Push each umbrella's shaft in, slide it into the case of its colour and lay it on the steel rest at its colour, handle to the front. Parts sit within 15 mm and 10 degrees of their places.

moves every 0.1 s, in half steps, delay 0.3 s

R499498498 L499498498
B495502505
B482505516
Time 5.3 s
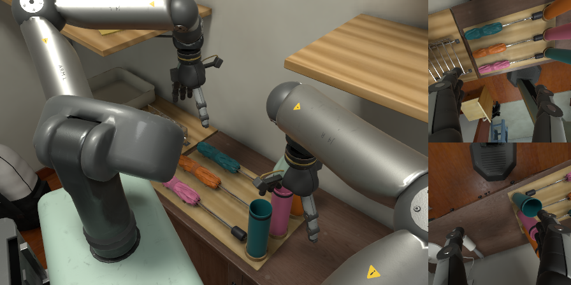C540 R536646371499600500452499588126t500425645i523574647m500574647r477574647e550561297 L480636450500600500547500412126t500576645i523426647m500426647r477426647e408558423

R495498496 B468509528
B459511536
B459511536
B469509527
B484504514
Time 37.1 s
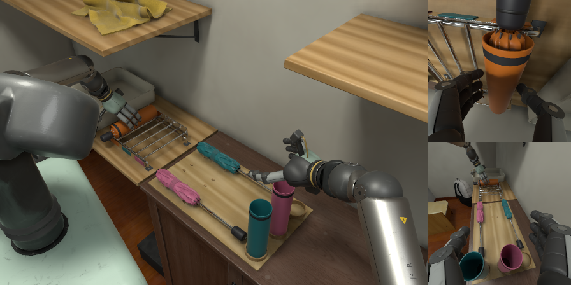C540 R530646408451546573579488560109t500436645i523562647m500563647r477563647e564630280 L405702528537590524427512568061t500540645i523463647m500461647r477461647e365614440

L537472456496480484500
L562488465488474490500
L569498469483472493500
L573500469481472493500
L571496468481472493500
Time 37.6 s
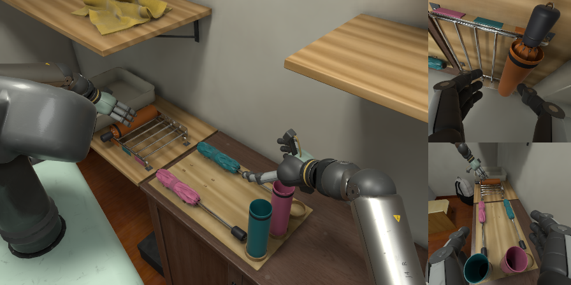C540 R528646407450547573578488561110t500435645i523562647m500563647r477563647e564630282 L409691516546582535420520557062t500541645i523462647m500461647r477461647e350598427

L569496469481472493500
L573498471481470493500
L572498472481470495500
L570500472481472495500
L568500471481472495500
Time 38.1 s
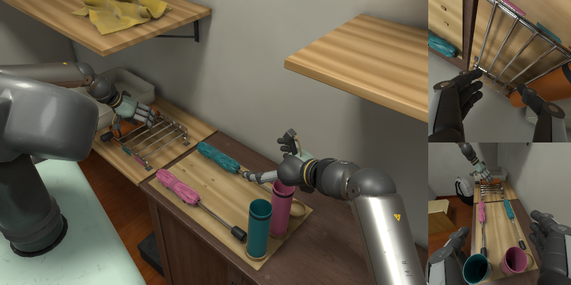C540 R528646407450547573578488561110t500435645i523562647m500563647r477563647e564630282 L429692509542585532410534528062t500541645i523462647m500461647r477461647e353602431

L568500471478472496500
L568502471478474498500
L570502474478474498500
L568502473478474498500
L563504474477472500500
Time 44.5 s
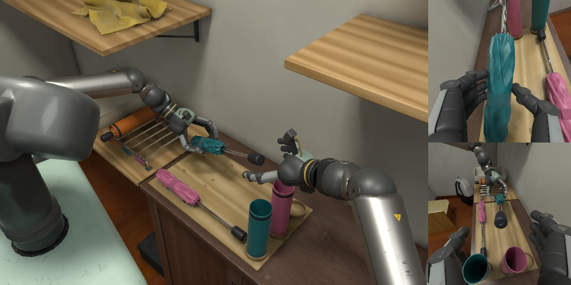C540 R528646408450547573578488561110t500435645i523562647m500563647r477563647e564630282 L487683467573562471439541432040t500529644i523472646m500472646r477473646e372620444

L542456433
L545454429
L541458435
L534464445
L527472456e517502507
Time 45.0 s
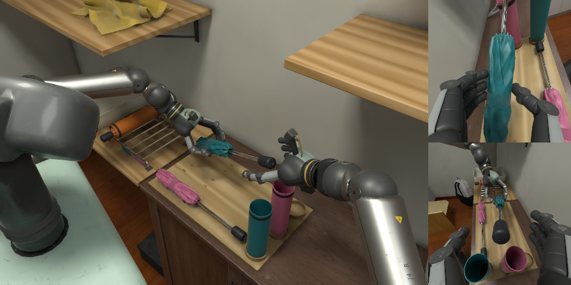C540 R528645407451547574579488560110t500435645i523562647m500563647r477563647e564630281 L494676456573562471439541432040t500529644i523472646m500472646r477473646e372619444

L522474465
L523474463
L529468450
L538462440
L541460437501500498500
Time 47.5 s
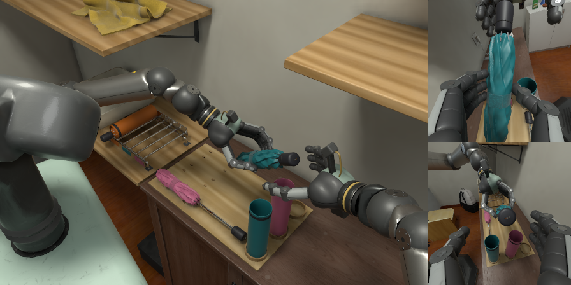C540 R538629380449535579582491557110t500435645i523563647m500563647r477563647e563629252 L523645410578545456440533427040t500529644i523472646m500472646r477473646e393627449

R498496493 L498488477466506482500
L497488472466506482500
L498490470468506483500e500530492
L498492468468506483500
L499496466468506483500
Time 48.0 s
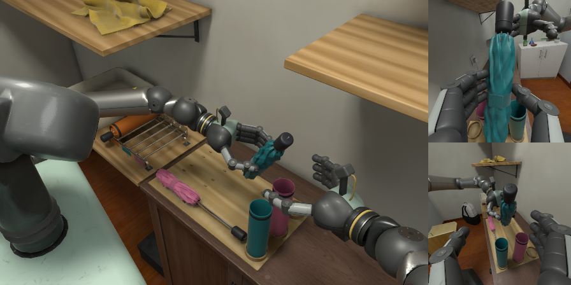C540 R536624370449523583585496553110t500435645i523563647m500563647r477563647e558632238 L522639403580512441440517422040t500529644i523472646m500472646r477473646e387635446

L500498465469508483500
L498500468471506484500
R499498498 L498500477479504488500
L498500485484504491500
L498498491
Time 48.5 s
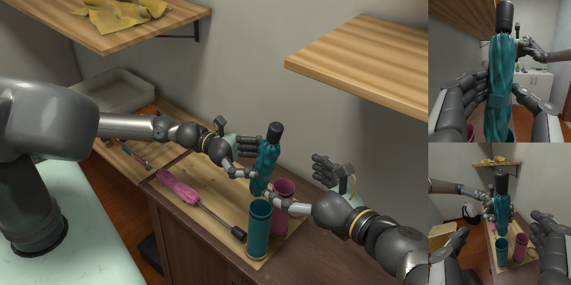C540 R536624370449523583585496553110t500435645i523563647m500563647r477563647e558632238 L522638395575481437436504423040t500529644i523472646m500472646r477473646e389647443

L498498493
Lt500469488r500517496
L499498498
hold
hold
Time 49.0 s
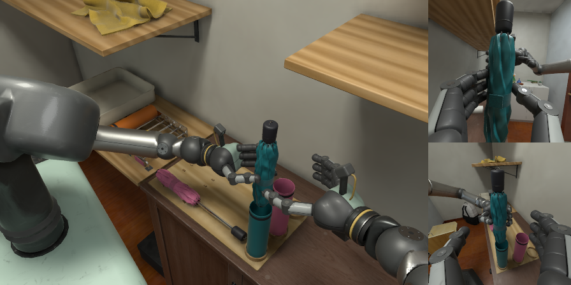C540 R536624370449523583585496553110t500435645i523563647m500563647r477563647e558632238 L522638392573471438435500424040t500529644i523472646m500472646r477473646e390651441

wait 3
R496500501 L498498499
hold
hold
R499498498
hold
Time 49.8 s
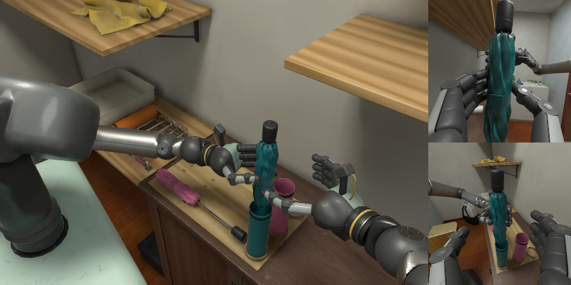C540 R536624370449523583585496553110t500435645i523563647m500563647r477563647e558632238 L522638392573471438435500424040t500529644i523472646m500472646r477472646e391651441

R495500505t500504500i500497500m500496500r500497500 L498504499t500475491i500515496m500516495r500514496
R486502519t500507500i500494500m500493500r500494500 L499514502t500479494i500513497m500514497r500512497
R479504529t500510500i500491500m500490500r500491500 L501526502t500482495i500511498m500512497r500510498
R478506533t500510500i500489500m500489500r500490500 L501532502t500483496i500510498m500511497r500509498
R478506533i500489500m500489500r500489500 L499538502t500485496i500509498m500510498r500508498
R476508533t500506500i500489500m500489500r500489500 L498542499i500508498m500509498r500507498
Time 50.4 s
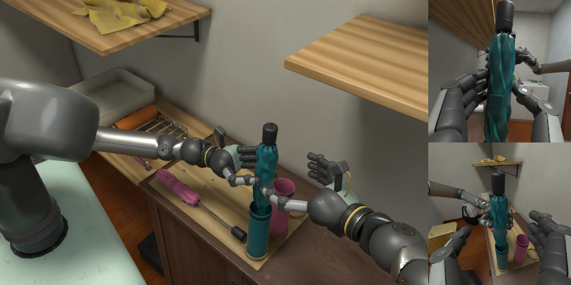C540 R534625374449523583585496553097t500441645i523557647m500556647r477557647e559633242 L523642392573471438435500424040t500530644i523472646m500472646r477472646e391652440

R474508534t500506500i500489500m500489500r500489500 L499546498t500486496
R474508534t500507500i500488500m500488500r500489500 L499546498t500487497m500508498r500506499
R476508533t500508500i500488500m500488500r500488500 L500542500i500507498
R479506529t500509500i500488500m500488500r500488500 L499536498
R484504518t500509500i500488500m500488500r500488500 L499526498t500487497
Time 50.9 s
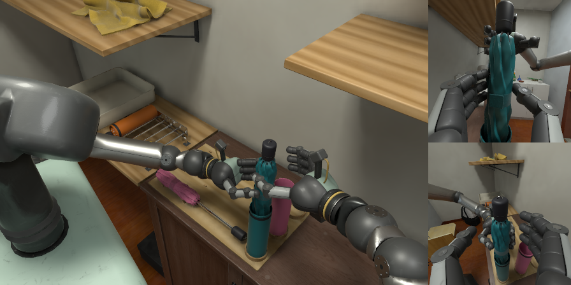C540 R528627383449523583585496553074t500450645i523542647m500541647r477543647e561636250 L523653393573471438435500424041t500530644i523472646m500472646r477472646e391656439

R492500506t500509500i500488500m500488500r500488500 Li500507499
Rt500510500i500488500m500488500r500488500
Rt500511500i500489500m500489500r500488500 Lt500488497r500506499
Rt500512500i500494500m500501500r500494500
R499500498t500513499i500495499r500499499
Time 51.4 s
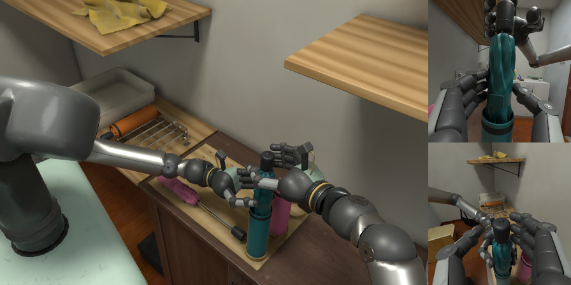C540 R525629389449523583585496553043t500463645i523522647m500523647r477523647e561638258 L523660393573471438435500424041t500530644i523472646m500472646r477472647e392659437

Rt500513499i500499499r500500499
Rt500507499i500498499m500498499r500498499
Rt500502499i500495499m500495499r500495499
Rt500505498i500491498m500492499r500491498
Rm500494499
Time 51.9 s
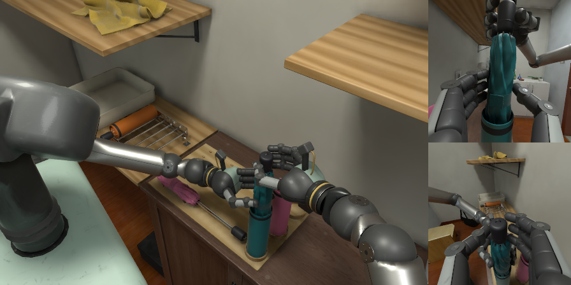C540 R525629389449523583585496553028t500477645i523519647m500523647r477520647e561638257 L523660393573471438435500424041t500531644i523472646m500472646r477472647e392659437

Rt500508497 L499498498t500494499i500503500m500504500r500503500
R497502497t500510496i500493497 L498500499t500499500i500499500m500499500r500501500
Rt500511496m500496499r500492498 Lt500501500r500499500
R499502498t500509497r500493498 L501500498i500499500m500499500
R499502498t500510497i500493498r500492498 L501502498i500499500m500499500r500499500
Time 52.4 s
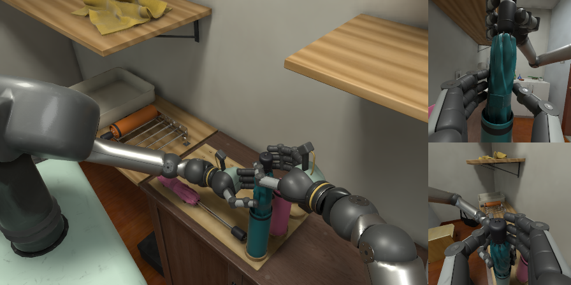C540 R525629389449523583585496553025t500476645i523516647m500519646r477518647e561638257 L523660393573471438435500424043t500532645i523472647m500471647r477472647e392659437

R499502498 L499502498t500501500i500498500m500498500r500498500
R499510498r500492497 L499502498t500504500i500494500m500495500r500495500
R499526498 L499502498t500509500i500490500m500492500r500491500
R499542498e494512490 L499508498503500505500t500514500i500488500m500489500r500488500
R499552498t500508497i500494498m500497499r500494498 L498518499507500510500t500513500i500490500m500490500r500489500e501484511
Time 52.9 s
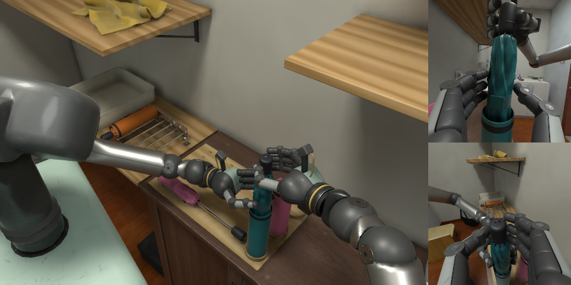C540 R525631389449523583585496553025t500476644i523516647m500519646r477518647e561639257 L523661393573471438435500424048t500534645i523470646m500469646r477469647e392659437

R499560498t500506498i500495498m500498499r500495498 L496530499513500514500t500506500i500493500e500476516
R498562499 L496542499519500520500t500501500
R498562499 L498548501524500525500r500499500
R499558498t500507498r500495499 L497552503525502528500m500499500
R499550498 L496554501525502528500
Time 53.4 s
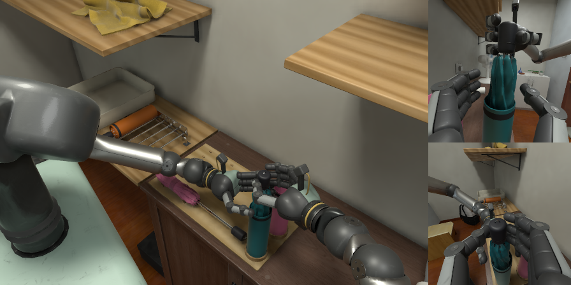C540 R525646389449523583585496553025t500476644i523516646m500519646r477517646e558645254 L523668393575485436435500424072t500547645i523457647m500457646r477456647e392654440

R497534497 L498552499525500528500
R497524497 L498550499525500528500
R499518498 L498550499524502525500
R499512498 L499540498521502522500
R499506498 L499528498516500517500
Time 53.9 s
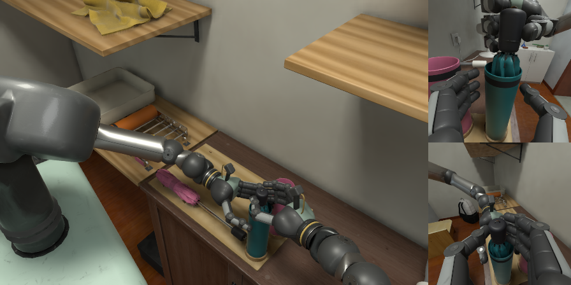C540 R525659389449523583585496553025t500476644i523516646m500519646r477517647e556650253 L523684394574520436435500424072t500546645i523456646m500456646r477456647e394648443

L498516499509500511500
L498506499
hold
L499500498
hold
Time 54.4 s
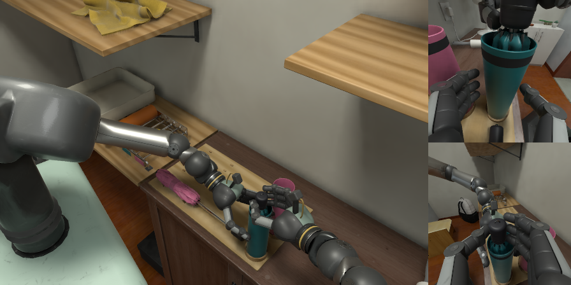C540 R525661389449523583585496553025t500476644i523516646m500519646r477517647e555651253 L522692394570537439434500425072t500546645i523456646m500456646r477456647e397647445

L499498498
hold
R499498498t500504499i500498500m500499500r500497499 L500498494t500497500i500504500m500504500r500503500
Rt500501500i500499500m500499500r500499500 L501500488t500493500i500507500m500507500r500507500
Rt500499500i500501500m500501500r500501500 L502500486t500490500i500510500m500510500r500510500
Rt500499500r500501500 Lt500488500i500511500m500511500r500511500
Rt500499500i500501500m500502500r500501500 Lt500496500i500502500m500502500r500502500
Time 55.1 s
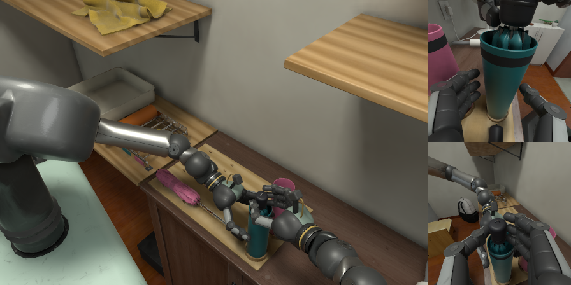C540 R525661389449523583585496553026t500475645i523517647m500519646r477517647e555651253 L523692393570537439434500425067t500544645i523459646m500459646r477459647e398647444

Rt500499500i500502500r500502500 Lt500487498i500505499m500506499r500505499
R502494492t500495500i500505500m500505500r500505500 Lt500475493i500511498m500513498r500512497
R510486480t500491500i500512500m500509500r500511500 Lt500467488i500516496m500519496r500518496
R518476466t500489500i500515500m500512500r500514500 Lt500469489r500518496
R526468453t500488500i500515500m500513500r500514499 Lt500467488i500519496m500522495r500522495
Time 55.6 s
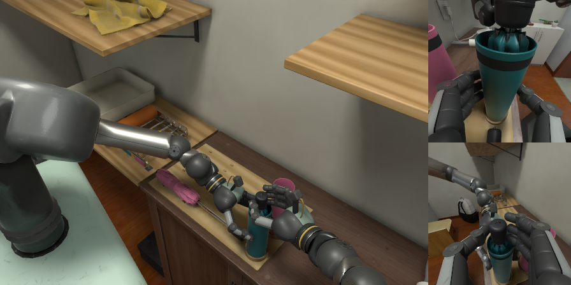C540 R525660389449523583585496553031t500473645i523519647m500522647r477520647e555650252 L523692392570537439434500425052t500535645i523467646m500465647r477465647e398648444

R529464450t500487500i500514500m500513500r500513499e502464457 L499486498t500469489i500518496r500521495
R529464450t500489500i500511500m500511500r500511500 L499466498m500521495
R522468458t500493500r500507500 L496442499502500499500t500471490i500516496
R515478469t500497500 L493422502t500471491i500516497m500520496r500520496
R510484480t500501500 L482422520507502496500r500519496
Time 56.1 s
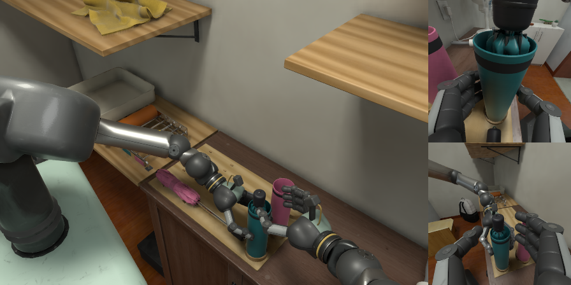C540 R532652377450523583585496553065t500457645i523539647m500539647r477539647e555643241 L523689392570537439434500425050t500534644i523468646m500466646r477466647e398646445

R505492491t500501500 L464446540519504491500t500472491
L449472556527506485500e447448504
L443494563530508483500e442450498
L440508564530508483500e441452494
L441512562530506483500
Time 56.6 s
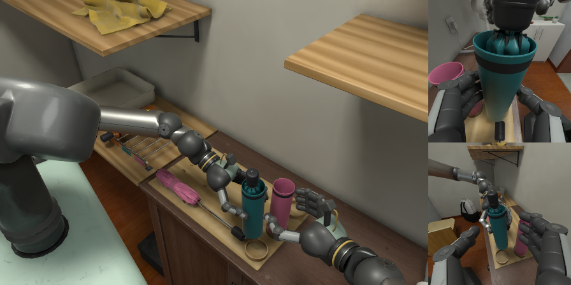C540 R535649372449523583585496553070t500455645i523542647m500543647r477543647e555640237 L516674400571541442433514428050t500534644i523468646m500466647r477466647e389635447

R499498498 L443510561530506483500
L443512561530506483500
L443512563530506483500
L443510563532506484500
L443510563532506484500i500514497m500518496r500517496
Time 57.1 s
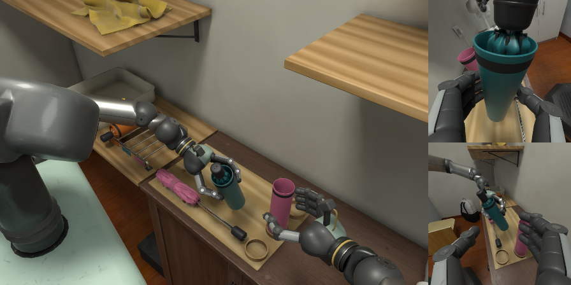C540 R535649373449523583585496553070t500455645i523542647m500543647r477543647e555640237 L500677418574545450433545441050t500534644i523469646m500466647r477466647e372622443

L445510562530506483500
L443512563532508484500
L440512564533508486500
L440510566532508490500
L440512566533510493500
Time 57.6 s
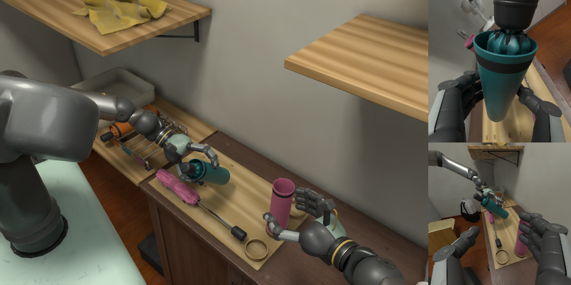C540 R535649373449523583585496553070t500455645i523542647m500543647r477543647e555640237 L485681436579547459439570462050t500534644i523469646m500466647r477466647e362611438

L442510565534512497500
L443508561532512503500
L446508560533510507500
L449506554532512511500
L450504552531512515500
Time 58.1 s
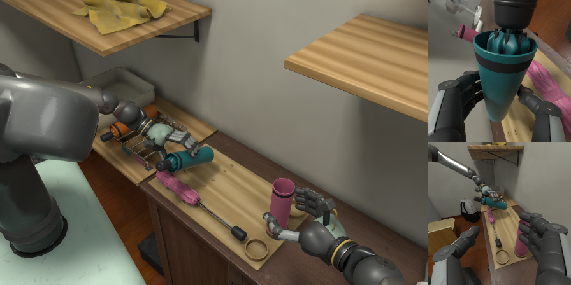C540 R535649373449523583585496553070t500455645i523542647m500543647r477543647e555640237 L468685455577555467440580493050t500534644i523469646m500466647r477466647e358604435

L454504547529512516500
L458504546528512518500
L458504546529510521500
L458504544528510518500
L456504546528512518500
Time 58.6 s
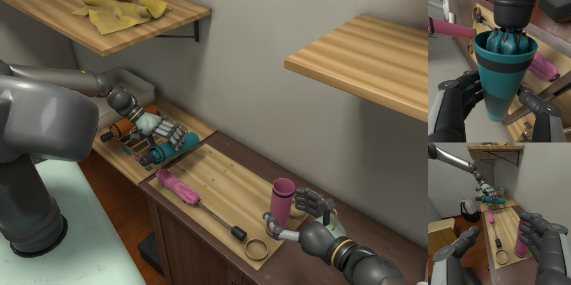C540 R535649373449523583585496553070t500455645i523542647m500543647r477543647e555640237 L455688470565573477431569522050t500534644i523469646m500466647r477466647e358601434

L457504544528512520500e505506505
L457504544529510521500e501504502
L458502544530510519500
L458504544528512518500
L459504542528512520500
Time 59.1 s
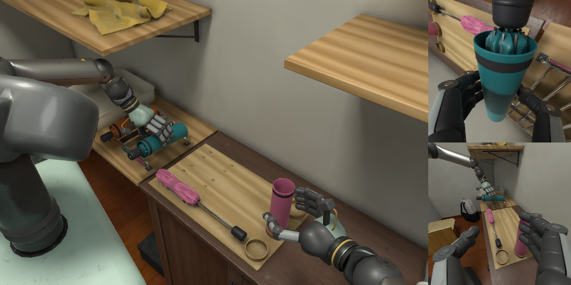C540 R535649373449523583585496553070t500455645i523542647m500543647r477543647e555640237 L444690482551586491424549543050t500534644i523469646m500466647r477466647e359600435

L459504542528510520500
L457504542528510518500
L457504544530512519500
L454508547528510518500
L454512554523508515500
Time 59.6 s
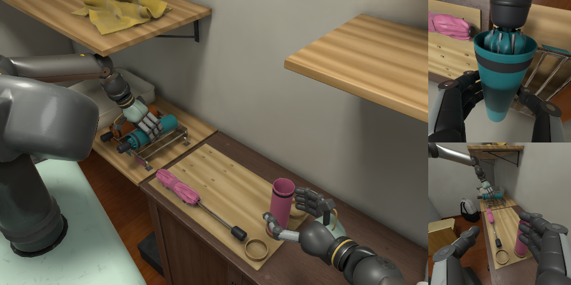C540 R535649373449523583585496553070t500455645i523542647m500543647r477543647e555640237 L431693497533594513424518562050t500534644i523469646m500466647r477466647e360598435

L459514551516506511500
L471512537509502505500
L483504522
L494500507
L498496499
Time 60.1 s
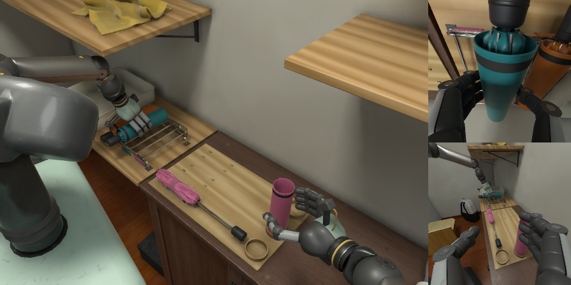C540 R535649373449523583585496553070t500455645i523542647m500543647r477543647e555640237 L420697510523594527427498569050t500534644i523469646m500466647r477466647e360599436

hold
hold
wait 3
R502498494 L500494494
hold
hold
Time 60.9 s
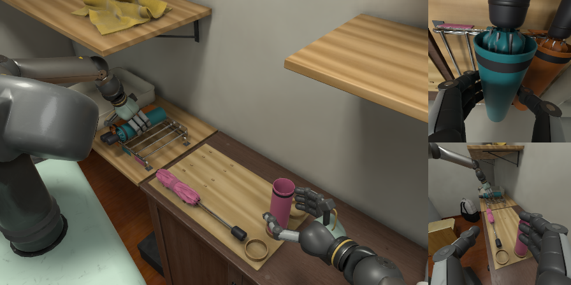C540 R535649373449523583585496553070t500455645i523542647m500543647r477543647e555640237 L419698513523593528427497569050t500534644i523469646m500466647r477466647e361600436

hold
L506506502502500499500
L513518506505500495500
L513524506505500495500
L509522505505500495500
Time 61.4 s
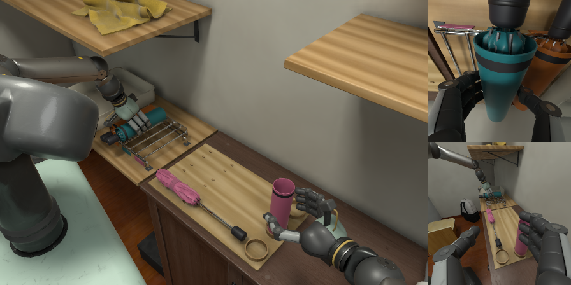C540 R535649372449523583585496553070t500455645i523542647m500543647r477543647e555640237 L420698513523593529427497568050t500534644i523469646m500466647r477466647e361601437

L504520501
L501514498
L501506496
hold
L499496498
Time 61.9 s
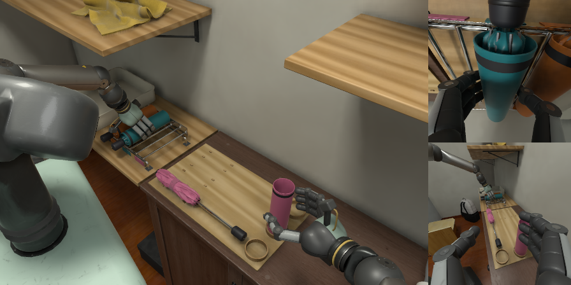C540 R535649372449523583585496553070t500455645i523542647m500543647r477543647e555640237 L422705514526591532427497568050t500534644i523469646m500466647r477466647e362605438

hold
R498498499t500499500i500502500m500502500r500502500 L499498498t500479495i500511498m500514497r500513498
R494498513497498497500t500495500i500506500m500506500r500506500 L499496496t500493499i500504499m500505499r500505499
R491496533496498493500t500492500i500509500m500509500r500509500 Lt500501500i500499500m500499500r500499500
R487492554493496490500t500489500i500511500m500511500r500511500 L501494498
R483490568489494487500t500488500i500511500m500511500r500511500 L501494498i500499500m500499500r500499500
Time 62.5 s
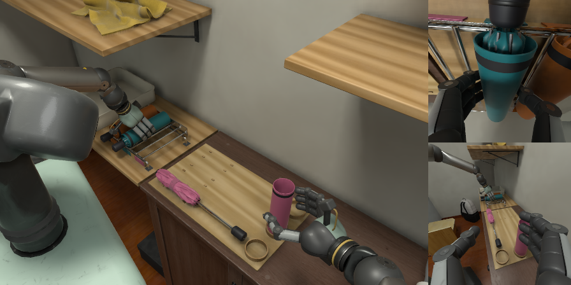C540 R535649374449524583584496553073t500454645i523544647m500545647r477545647e555640239 L422706514526591532427497568051t500535645i523468646m500466647r477466647e362605438

R482488580488494484500t500487500i500511500m500511500r500511500 Lt500500499i500499500m500499500r500499500
R479490581488496484500t500490500i500509500m500508500r500508500 L499494498t500502500i500498500m500497500r500497500
R479490575490496485500e516466604 L499490496t500503500i500496500m500496500r500496500
R484490566490496485500e509464592 L498486493t500503500m500497500r500497500
R488492549493496490500e505468572 L490476485505500495500i500498500
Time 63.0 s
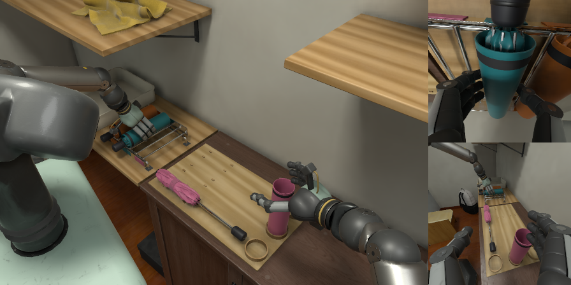C540 R530647394449538577581491558105t500438645i523561647m500561647r477561647e562637264 L422705515526591532427497568057t500538644i523465647m500464647r477464647e362605438

R491494531496498493500 L478466475511500489500t500501500i500499500
R494494513 L469450462517500484500i500499500
R498496501 L467444453518496480500
R499498498500500500500 L484456448507486481500i500499500
L507474446495478482500i500499500
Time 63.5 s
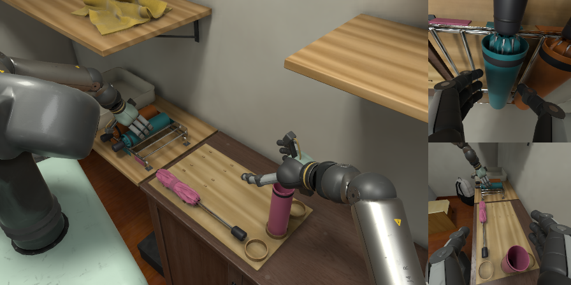C540 R527646407450547573578488561109t500435645i523563647m500562647r477562647e564630280 L419698511532586539427497568062t500541644i523462647m500461647r477461647e358591432

L524490451487474486500
L531498455482472489500
L533500455480472490500
L532498453480472490500
L532498451480470488500
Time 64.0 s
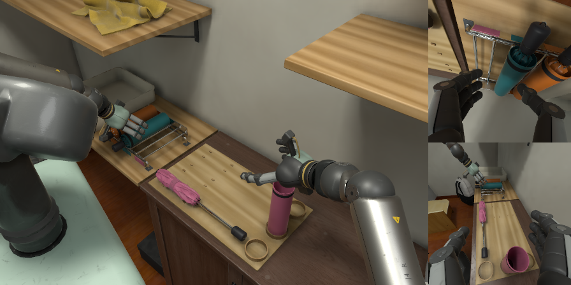C540 R527646407450547573578488561109t500435645i523563647m500562647r477562647e564630281 L420691498536583543416509554062t500541645i523462647m500461647r477461647e353582424

L531498455482470489500
L531500455482472491500
L533500455479472492500
L533500455477472492500
L531500457479472492500
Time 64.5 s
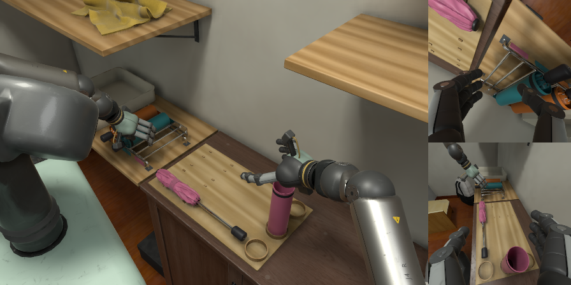C540 R527646407450547573578488561109t500435645i523563647m500562647r477562647e564630281 L429692486534586537407526526062t500541645i523462647m500461647r477461647e353584425

L531502457479472494500
L531504457479472494500
L529504456478474496500
L529504456476474495500
L530504461476472495500
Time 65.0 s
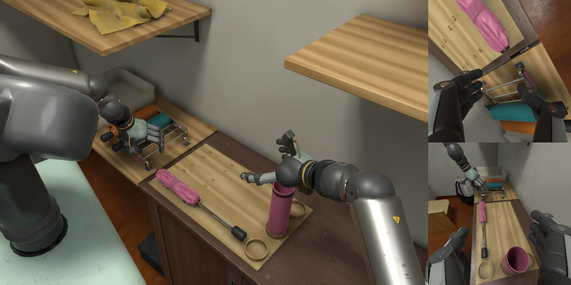C540 R527646407450547573578488561109t500435645i523563647m500562647r477562647e564630281 L439693473532591527407535491062t500541645i523462647m500461647r477461647e355590429

L530506461476474497500
L530506459476474497500
L528506458476474495500
L528506458476474495500
R499498496 L528506458476474497500
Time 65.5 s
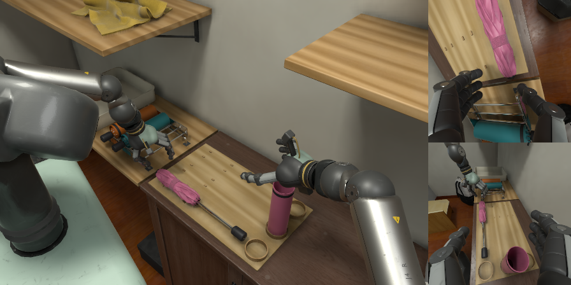C540 R527646407450547573578488561109t500435645i523563647m500562647r477562647e564630281 L447695462530595513415532459062t500541645i523462647m500461647r477461647e359599435

L527506462476476497500
L526506466478476496500
L520504472484482498500
L512500480490488499500
L505498489494494498500
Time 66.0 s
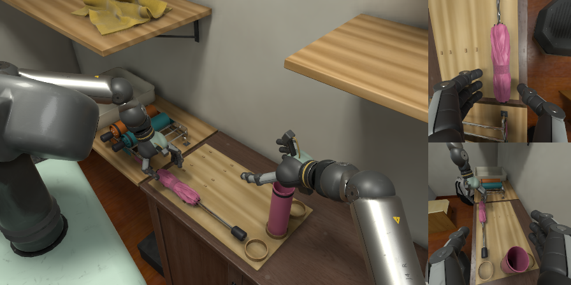C540 R527646407450547573578488561109t500435645i523563647m500562647r477562647e564630281 L454697452531595500427524436062t500541645i523462647m500461647r477461647e362606438

L502500492
hold
hold
hold
hold
